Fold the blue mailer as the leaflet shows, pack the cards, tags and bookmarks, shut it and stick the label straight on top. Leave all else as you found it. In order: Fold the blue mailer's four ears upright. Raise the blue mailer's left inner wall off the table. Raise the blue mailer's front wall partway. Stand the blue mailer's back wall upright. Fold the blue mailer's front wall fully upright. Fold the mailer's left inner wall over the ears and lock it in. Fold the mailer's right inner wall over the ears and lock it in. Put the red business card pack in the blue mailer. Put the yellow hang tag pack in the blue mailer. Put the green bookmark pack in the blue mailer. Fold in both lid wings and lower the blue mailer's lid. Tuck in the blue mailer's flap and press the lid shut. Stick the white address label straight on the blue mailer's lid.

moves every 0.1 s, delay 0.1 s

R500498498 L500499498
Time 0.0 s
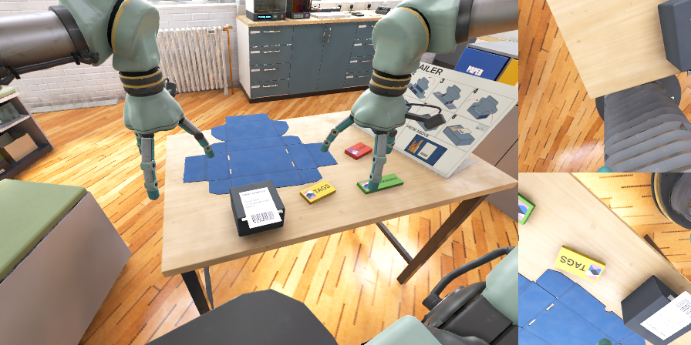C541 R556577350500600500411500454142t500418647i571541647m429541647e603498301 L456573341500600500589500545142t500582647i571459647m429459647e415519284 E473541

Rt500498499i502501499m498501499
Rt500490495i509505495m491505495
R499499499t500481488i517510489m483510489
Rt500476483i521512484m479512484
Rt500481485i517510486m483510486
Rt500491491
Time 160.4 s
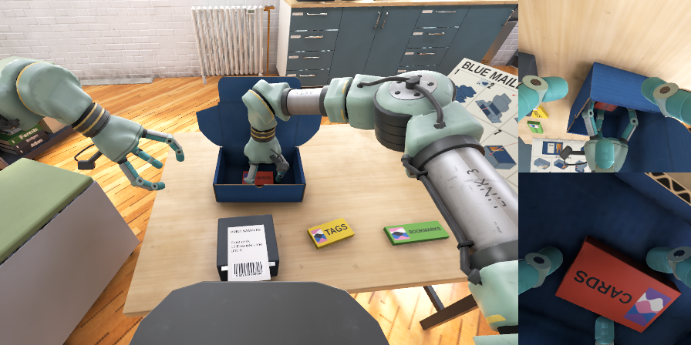C544 R503622368500600500400500500077t500453647i540523647m459523646e556544325 L447591346551585515430531564068t500542647i537479647m464479646e372554285 E500544

hold
R502499499
hold
hold
R501483499
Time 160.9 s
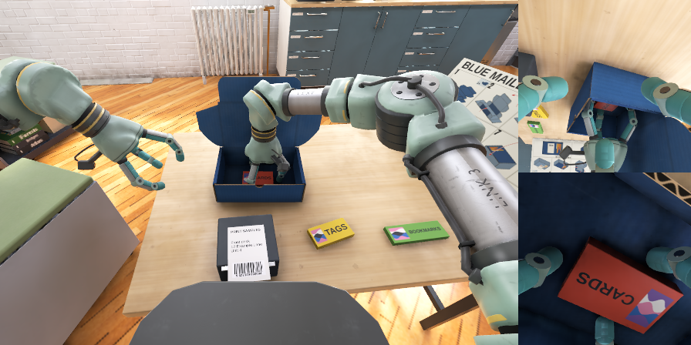C544 R504622368500600500400500500078t500453647i540523647m459523646e557544325 L447591346551585515430531564068t500542647i537479647m464479646e372554285 E500544

R501466499
R501453499
R501451497
R503453496500498500500
R508458492500496500500
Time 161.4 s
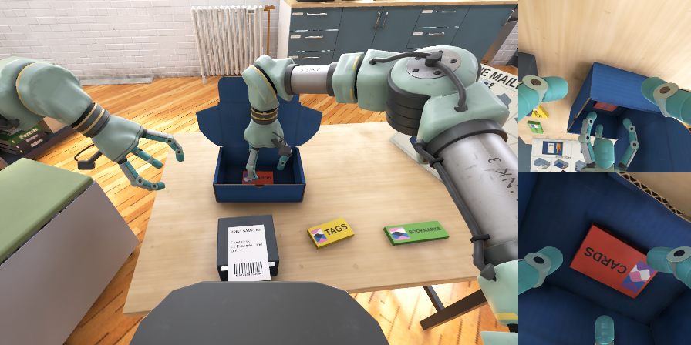C544 R504605367500600500400500499078t500453647i540523647m459523646e558533323 L447591346551585515430531564068t500542647i537479647m464479646e372554285 E500544

R521469480500494500500
R535480468500492500500
R546490458500491500500
R551495453500491500500
R552498451499491500500
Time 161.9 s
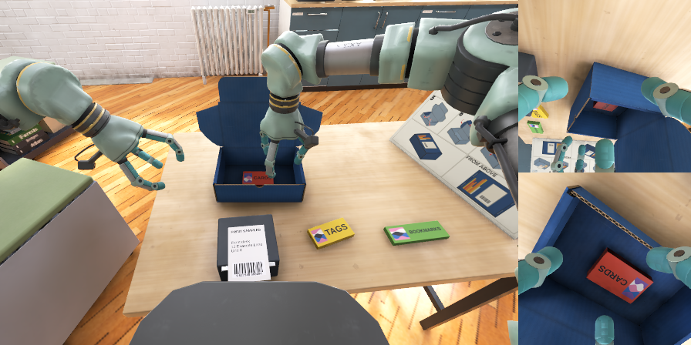C544 R518597355500600500401500488078t500453647i540523647m459523646e577524318 L447591346551585515430531564068t500542647i537479647m464479646e372554285 E500544

R552498451499491500500
R552499451499491500500
R552500451499491500500
R550504453499491500500
R545509457499491500500e545503471
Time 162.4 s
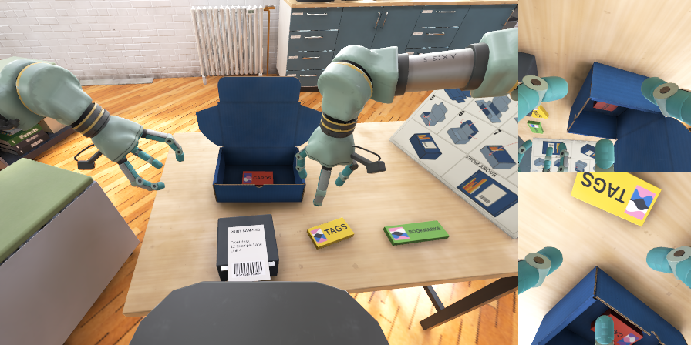C544 R540597334500600500403500475078t500453647i540523647m459523646e602522306 L447591346551585515430531564068t500542647i537479647m464479646e371554285 E500544

R532520470500491500500
R519529482500493500500
R508525492
R503514497499498499500
hold
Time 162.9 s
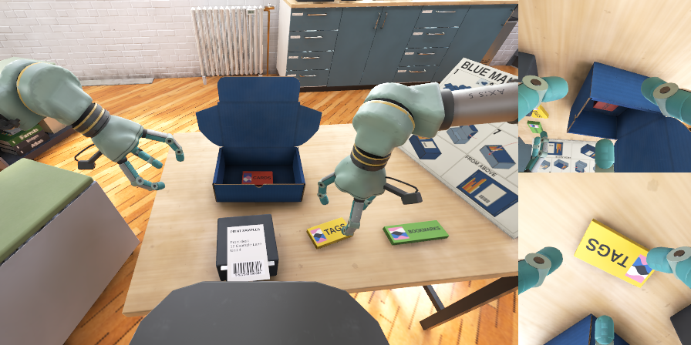C544 R548606326500600500406500466078t500453647i540523647m459523646e611527301 L447591346551585515430531564068t500542647i537479647m464479646e371554285 E500544

hold
hold
R500518499
R501537499500499500500
R501547499
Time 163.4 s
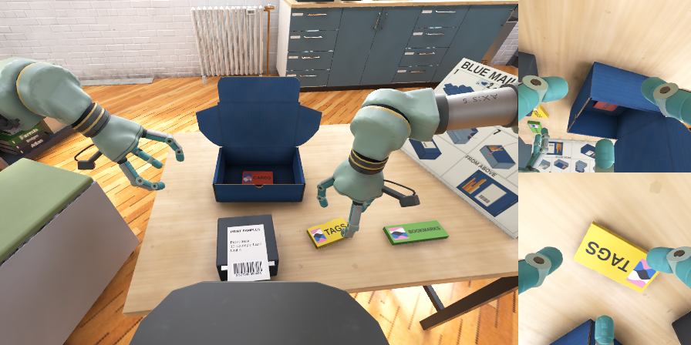C544 R548610327500600499406500466078t500453647i540523647m459523646e611528302 L447591346551585515430531564068t500542647i537479647m464479646e371554286 E500544

R501540499
R500524499
R500511498501500501500
hold
Rt500503500i497498500m503498500
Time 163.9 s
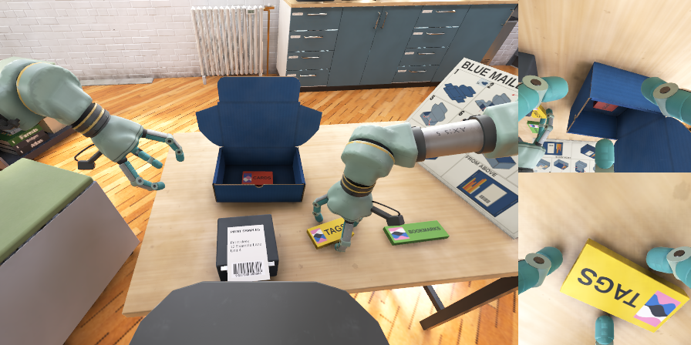C544 R548623326500600499406500465078t500453647i540523647m459523646e610537305 L447591346551585515430531564068t500542647i537479647m464479646e371554285 E500544

R501499499i496497500m504498500
Rt500507499i491495499m509495499
Rt500511497i486492497m514492497
Rt500512498i487492497m514492497
Rt500499501i503501501m498501501
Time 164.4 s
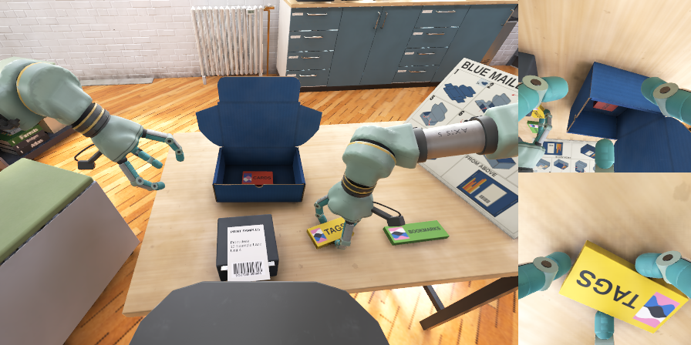C544 R548623326500600500406500465057t500463645i531518645m469517645e610537305 L447591346551585515430531564068t500542647i537479647m464479646e371554285 E500544

Rt500498501i500501501m500501501
Rt500503500i494498500m505498500
Rt500508498i488494497m511494497
Rt500509498i487493497m513493497
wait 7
R500496499
R500492499
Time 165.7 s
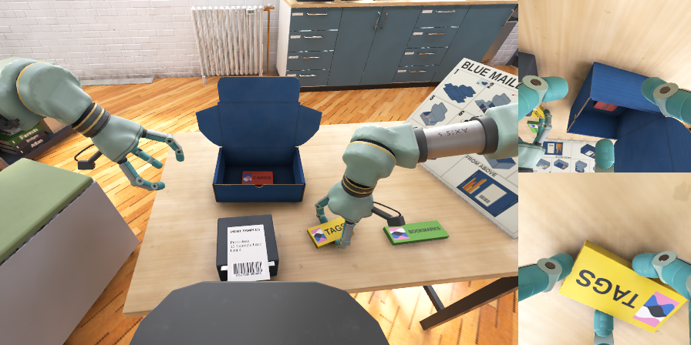C544 R548623326500600500406499465055t500464646i530517646m469517646e610537305 L447591346551585515430531564068t500542647i537479647m464479646e371554285 E500544

R500481499
R501470499e499480495
R501462499
R500462499
R500473499
